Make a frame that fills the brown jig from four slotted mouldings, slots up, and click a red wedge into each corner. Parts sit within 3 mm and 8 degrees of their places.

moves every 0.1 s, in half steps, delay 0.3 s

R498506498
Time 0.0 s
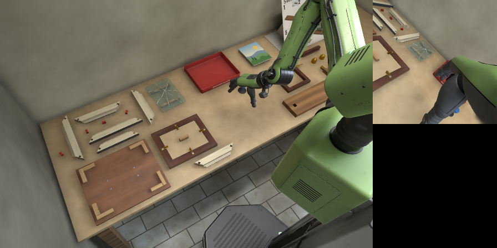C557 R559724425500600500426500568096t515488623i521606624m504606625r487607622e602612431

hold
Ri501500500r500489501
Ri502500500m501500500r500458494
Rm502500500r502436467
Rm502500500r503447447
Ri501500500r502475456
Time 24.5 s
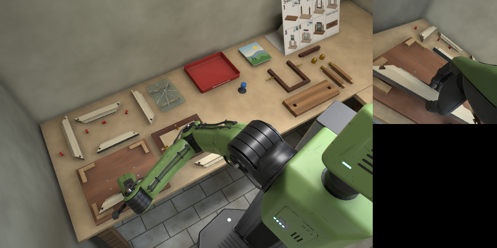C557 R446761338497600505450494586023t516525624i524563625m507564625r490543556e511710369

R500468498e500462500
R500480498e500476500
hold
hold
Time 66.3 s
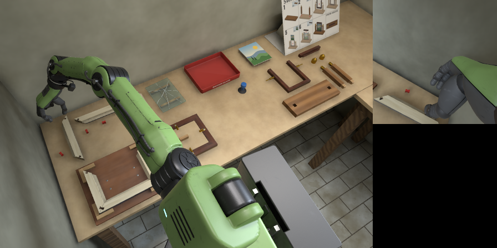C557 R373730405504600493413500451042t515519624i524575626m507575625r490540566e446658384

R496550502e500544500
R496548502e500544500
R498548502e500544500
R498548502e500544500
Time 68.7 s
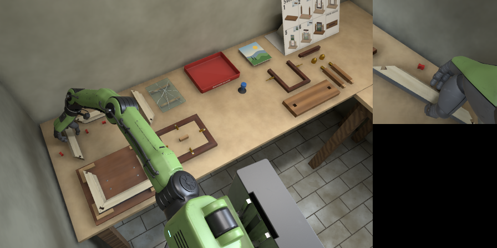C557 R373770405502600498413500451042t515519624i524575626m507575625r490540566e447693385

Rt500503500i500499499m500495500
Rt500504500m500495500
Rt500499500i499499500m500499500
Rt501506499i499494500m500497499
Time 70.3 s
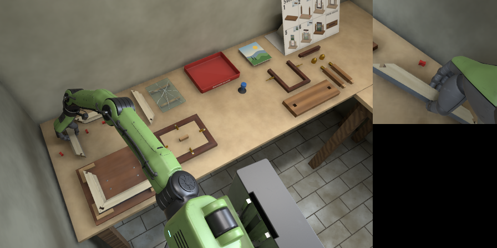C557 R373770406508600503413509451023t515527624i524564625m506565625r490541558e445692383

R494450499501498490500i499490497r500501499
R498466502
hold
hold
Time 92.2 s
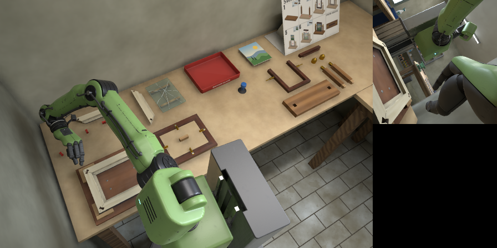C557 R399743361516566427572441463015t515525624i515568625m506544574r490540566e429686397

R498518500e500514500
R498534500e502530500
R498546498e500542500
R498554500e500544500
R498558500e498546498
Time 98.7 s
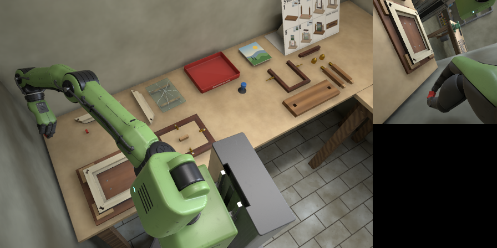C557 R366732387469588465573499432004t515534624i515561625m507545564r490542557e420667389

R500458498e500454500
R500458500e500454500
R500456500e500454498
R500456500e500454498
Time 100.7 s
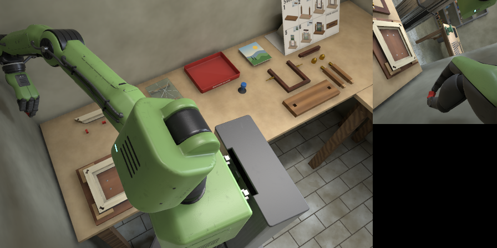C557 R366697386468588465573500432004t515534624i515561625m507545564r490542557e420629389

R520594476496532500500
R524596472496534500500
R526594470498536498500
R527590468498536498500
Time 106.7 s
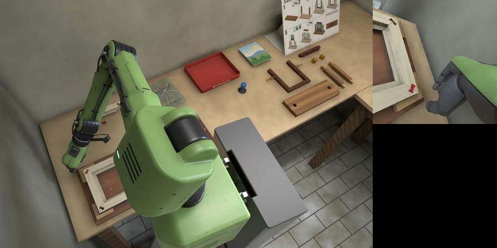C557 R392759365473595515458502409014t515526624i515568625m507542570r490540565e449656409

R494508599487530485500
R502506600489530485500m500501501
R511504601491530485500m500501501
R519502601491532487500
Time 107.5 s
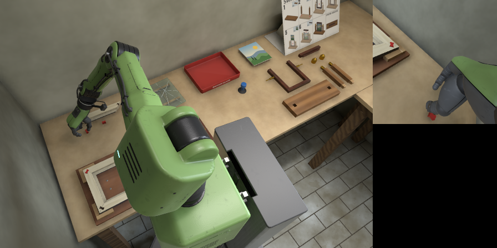C557 R391760408500600499422500438015t515526624i515568625m507543573r490540566e451658409

R539516555497524494500
R531516537500518496500
R520512524500512498500
R509508513
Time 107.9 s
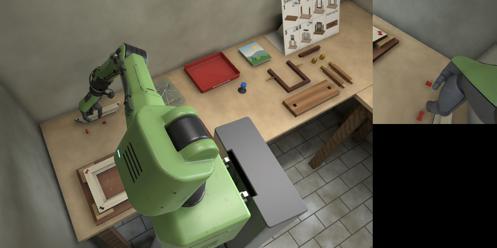C557 R399760423506600494411503454015t515526624i515568625m506543574r490540566e457661411

hold
hold
hold
R498508500
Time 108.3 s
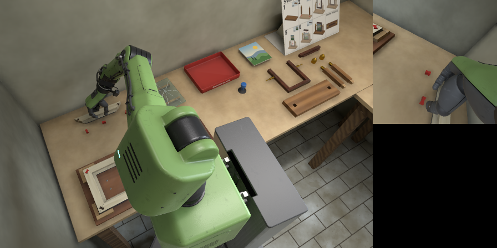C557 R404762429507599492407504463015t515526624i515568625m506543574r490540566e460663411

R498520500e498514500
R498528500e498522500
R496524502e496520500
hold
hold
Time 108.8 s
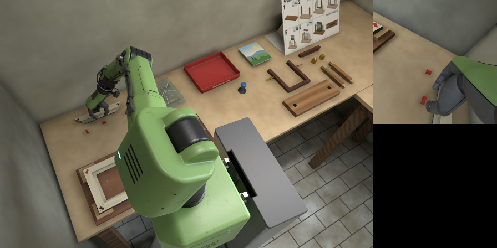C557 R404764429507599493407504463015t515526624i515568625m506543574r490540566e460664411

hold
hold
hold
R502514498502500500500
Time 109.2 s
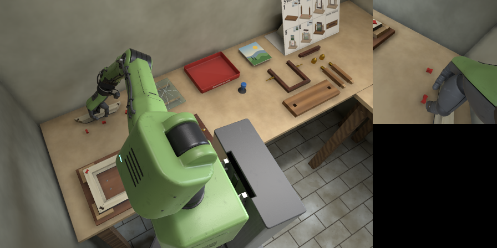C557 R404766429507599493407504463015t515526624i515568625m506543574r490540566e460667411

R503524494504500502500
R503530494506500505500
R501532494509500509500t500503500i500496500
R500530498507500509500t500504500
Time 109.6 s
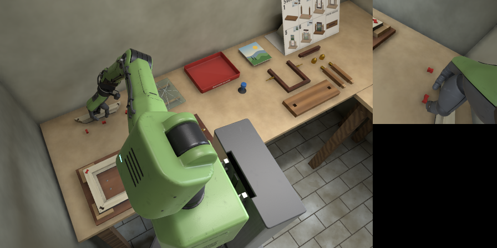C557 R405767428507600494407504463015t515526624i515568625m506543574r490540566e460667411

R498524500505500508500i500495500
R498516500t500503500i500495500
R498508500t500503500i500495500
R498504500502500500500
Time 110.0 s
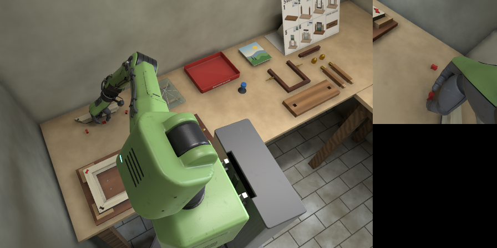C557 R405772427501600499407501463011t515529624i516565625m506543574r490540566e464671411

Rt500503501
Rt500502500i500496499
Rt501506498i501492497m500500497r500500497
hold
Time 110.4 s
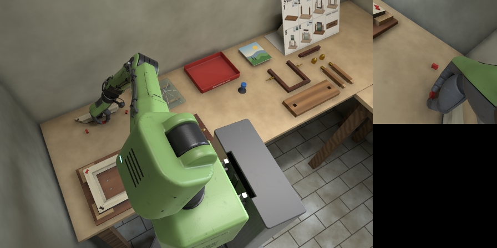C557 R405773427500600500407500463006t515531624i516561626m506544574r490540566e465672411

Rt501508498i502491498m500500497r500500497
Ri501493499m500500497r500500497
Rm500500497r500500497
Rm500500497
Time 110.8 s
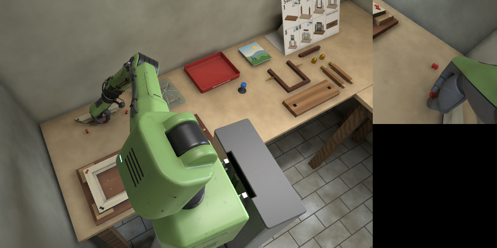C557 R405773427500600500407500463005t515531624i516559625m506544572r490540563e465672411

Rt500506498i501494498m500500497r500500497
R498506502t500505499i501495499m500500497r500501498
R498506504t500504499i500496499m500500499
Rt500503499i500497499m500500501r500501501
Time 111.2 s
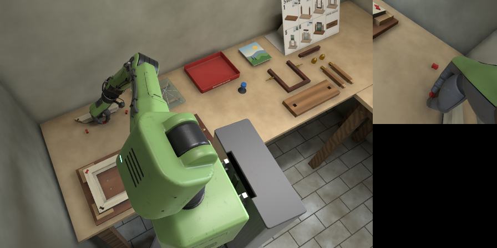C557 R405773427500600500407500463005t515532624i516559626m506544569r490540560e465672411

Ri500498499m500500502r500500502
Rt500503499m500500503r500500503
Rr500499503
R498502502498500498500t501507498i501493498
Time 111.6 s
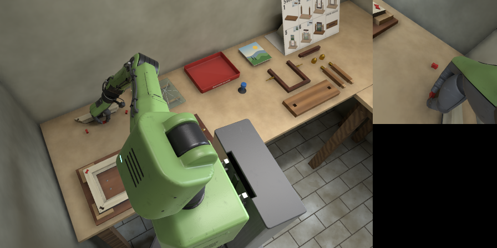C557 R405773428500600501407500463006t515531624i516559626m506544567r490541559e465672411

R496496502496500496500t501508498i501492497m500500498r500500499
R496486502493500493500t501508498m500500497r500500497
R496478502489500489500t501508498
R494466504485500487500m500500497r500501497
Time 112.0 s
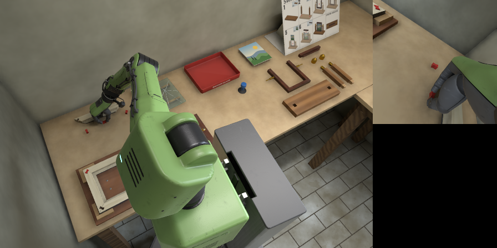C557 R405772428501600500407501463005t515532624i516559626m506544570r490541562e465672411

R493456507483498485500m500500497
R491452511483498487500
R489454513487498491500r500501498
R491468511492496497500
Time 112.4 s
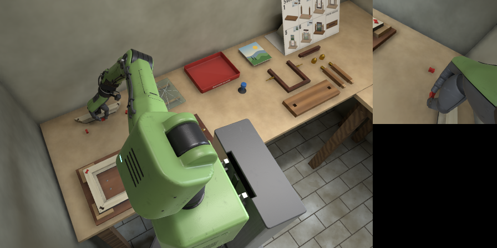C557 R405766428509599491407505463005t515532624i516559625m506544566r490541558e461667411

R494488504496498498500
hold
hold
R498504502
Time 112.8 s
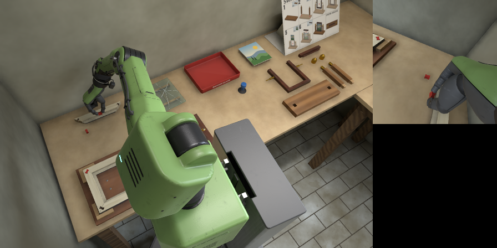C557 R403757429514598483408506461005t515532624i516559625m506544564r490543556e456664410

B500500496
B498500485
B497500469
R502504504 B495500453
R504504506 B494500441
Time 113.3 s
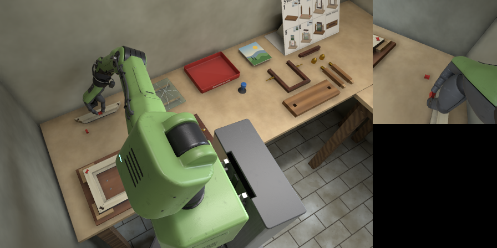C557 R404756430514597483408507462005t515532624i516559625m506544564r490543556e456663411

B493500433
B493500429
R500504502 B493500430
B493500436
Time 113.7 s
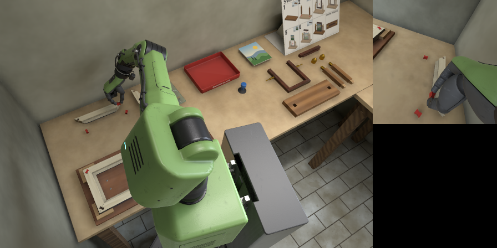C557 R427757445512597481403507475005t515532624i516559625m506544564r490543556e472663417

R498504502 B494500446
R496504500 B496500458
R494504501 B497500474
B499500490
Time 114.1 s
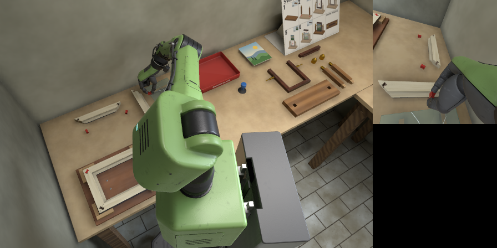C557 R462757460507597479400507495005t515532624i516559625m506544564r490543556e501664424

R492504501
hold
hold
hold
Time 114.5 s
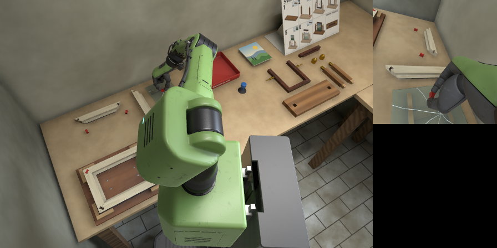C557 R473756464506598479400506502005t515532624i516559625m506544564r490543556e513664425

R496504500
R477504494
R455506486
R432506474
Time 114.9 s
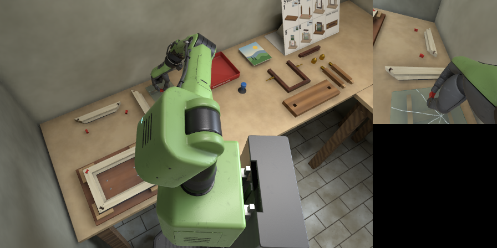C557 R472757463506597479400507502005t515532624i516559625m506544564r490543556e512663425

R415504463500502502500
R406504454
R405504446502502502500
R408504438504504504500
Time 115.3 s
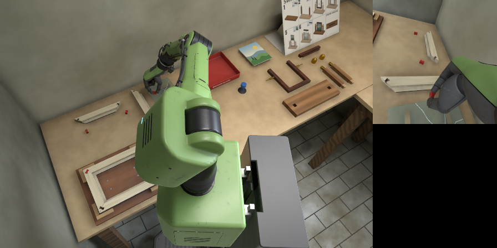C557 R461757459506597478400507502005t515532624i516559625m506544564r490543556e509661425

R412504431504504504500
R421506422506506503500
R429508416506506503500
R442506407508508503500
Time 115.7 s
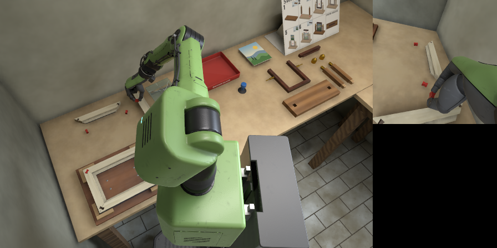C557 R442757446504598480400505504005t515532624i516559625m506544564r490543556e502657426

R457506399510508503500
R479504395512510503500
R501506396512512503500
R523504398512512501500
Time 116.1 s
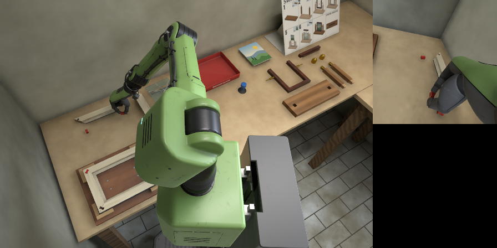C557 R428757427502599486400503509005t515532624i516559625m506544564r490543556e496653426

R542502402510512499500
R559502411510512497500
R570504422508512497500
R568518450506512497500
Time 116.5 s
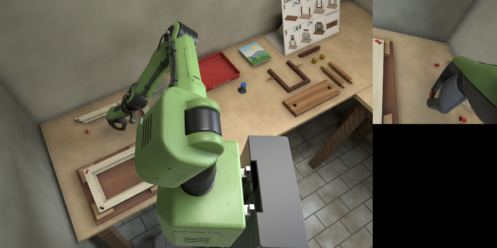C557 R429757408500600494401501517005t515532624i516559625m506544564r490543556e497653426

R558532475502510496500
R543536488500506496500
R527530492500504498500
R512518495
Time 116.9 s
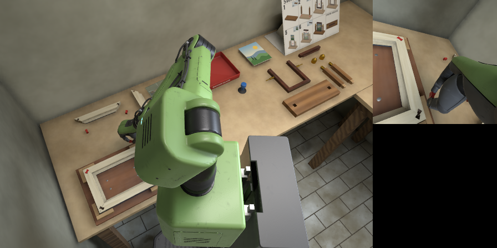C557 R445758392501600500404501527005t515532624i516559625m506544564r490543556e512665425

hold
R500504498500500500500
hold
R498502498
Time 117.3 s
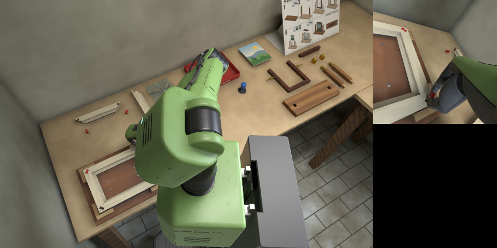C557 R450763391502600500404502529005t515532624i516559625m506544564r490543556e524674420

hold
hold
hold
hold
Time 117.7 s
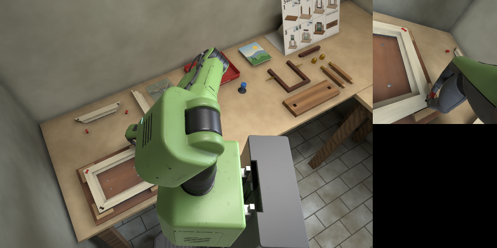C557 R450762391503600500404503529005t515532624i516559625m506544564r490543556e524674420

hold
R500504496
hold
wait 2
R498506498
